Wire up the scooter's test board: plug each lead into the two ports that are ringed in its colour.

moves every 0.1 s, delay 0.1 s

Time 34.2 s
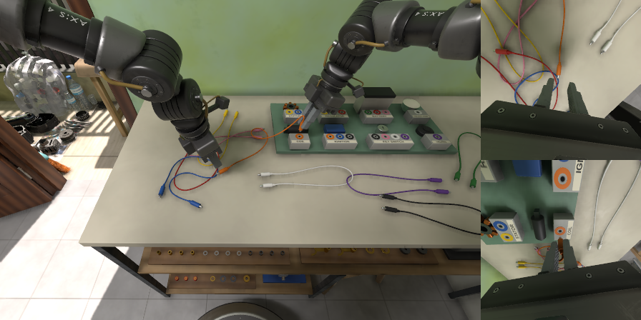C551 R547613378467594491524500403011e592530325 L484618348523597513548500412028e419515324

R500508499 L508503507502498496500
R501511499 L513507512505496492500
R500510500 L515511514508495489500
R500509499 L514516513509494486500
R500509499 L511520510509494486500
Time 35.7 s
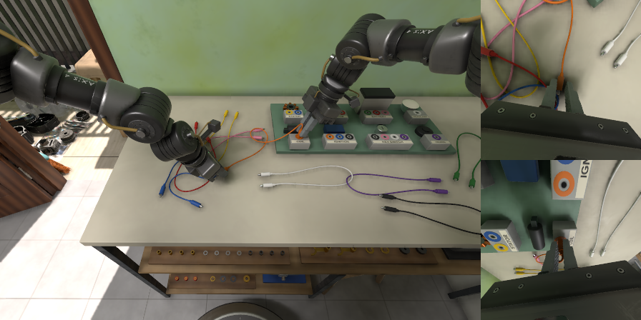C550 R547621378466594492524500403011e593536327 L488634352541586529557500418012e408538329

R500503500
hold
hold
hold
hold
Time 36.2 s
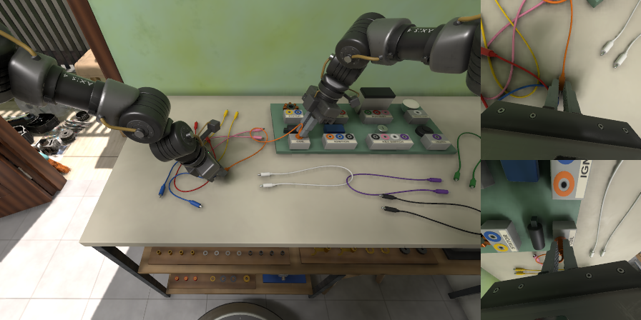C550 R547621378467594492524500403011e593535326 L488634352541586529557500418010e408538329

R500502500500499500510 L499495502
R500501500500499500508 L499485501500500500500
L503467501500501498500
R500499500 L507454499501502494500
R503493501 L516451498505506484500e472490487
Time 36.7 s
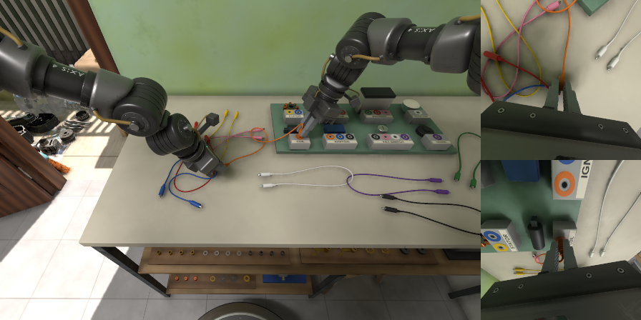C551 R547621377467594491525500403011e593535326 L488627352542586529556500417010e407534327

R506483502 L524456496509510474500
R511465502 L530465496513512466500
R513452498500502500518 L532470497515513462500
R508452483501511503500e537471477 L535475498516512461500
R499463466502521506500e561484468 L536478498517511461500
